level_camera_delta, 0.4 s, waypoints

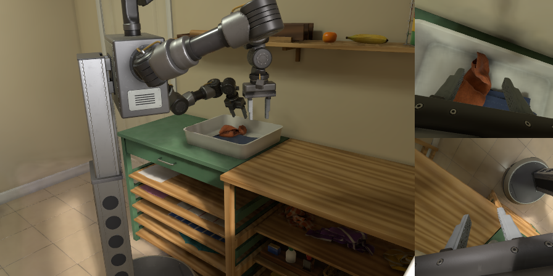R 173 372 1259, 0 100 0, -99 0 -12, 48. L 164 583 1991, 30 90 33, 80 -4 -60, 70. Base. Camera 704, -1 34 94, 100 4 0

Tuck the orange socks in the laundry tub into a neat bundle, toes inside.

R500500500 L464486469478453496500 B500500500
